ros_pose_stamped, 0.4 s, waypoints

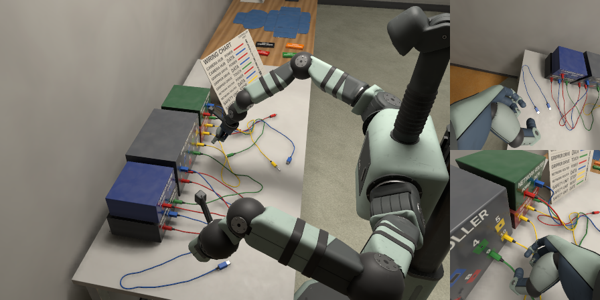R 643 -296 904, 49 43 -76, 4 -88 -47, 14, tips 14 20 90, 14 58 91, 5 36 62, -8 34 55. L 477 316 1152, -11 -84 -53, -64 -35 69, 15, tips 14 -20 90, 14 -58 92, 5 -36 63, -8 -34 55. Base. Camera 314 839 1867, 18 -74 -65, -97 -23 -1
right_pose: {position: {x: 0.6433, y: -0.2955, z: 0.9040}, orientation: {x: -0.937, y: 0.043, z: -0.249, w: 0.242}}
right_gripper: {position: 0.0142}
right_thumb: {thumb_x: 0.0140, thumb_y: 0.0205, thumb_z: 0.0903}
right_index: {index_x: 0.0141, index_y: 0.0583, index_z: 0.0914}
right_middle: {middle_x: 0.0055, middle_y: 0.0362, middle_z: 0.0624}
right_ring: {ring_x: -0.0084, ring_y: 0.0339, ring_z: 0.0555}
left_pose: {position: {x: 0.4770, y: 0.3157, z: 1.1516}, orientation: {x: 0.811, y: -0.323, z: 0.121, w: 0.472}}
left_gripper: {position: 0.0147}
left_thumb: {thumb_x: 0.0137, thumb_y: -0.0200, thumb_z: 0.0903}
left_index: {index_x: 0.0142, index_y: -0.0581, index_z: 0.0919}
left_middle: {middle_x: 0.0055, middle_y: -0.0364, middle_z: 0.0625}
left_ring: {ring_x: -0.0082, ring_y: -0.0340, ring_z: 0.0553}
base: {forward: 0.0000, left: 0.0000, turn_left: 0.000}

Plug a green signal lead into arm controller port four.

right_pose: {position: {x: 0.6073, y: -0.3058, z: 0.9312}, orientation: {x: -0.948, y: -0.084, z: -0.243, w: 0.187}}
right_gripper: {position: 0.0149}
right_thumb: {thumb_x: 0.0139, thumb_y: 0.0202, thumb_z: 0.0904}
right_index: {index_x: 0.0136, index_y: 0.0583, index_z: 0.0913}
right_middle: {middle_x: 0.0055, middle_y: 0.0362, middle_z: 0.0625}
right_ring: {ring_x: -0.0084, ring_y: 0.0333, ring_z: 0.0552}
left_pose: {position: {x: 0.4775, y: 0.3164, z: 1.1512}, orientation: {x: 0.812, y: -0.323, z: 0.121, w: 0.472}}
left_gripper: {position: 0.0141}
left_thumb: {thumb_x: 0.0138, thumb_y: -0.0199, thumb_z: 0.0902}
left_index: {index_x: 0.0142, index_y: -0.0580, index_z: 0.0919}
left_middle: {middle_x: 0.0055, middle_y: -0.0365, middle_z: 0.0627}
left_ring: {ring_x: -0.0090, ring_y: -0.0340, ring_z: 0.0554}
base: {forward: 0.0001, left: 0.0000, turn_left: 0.000}
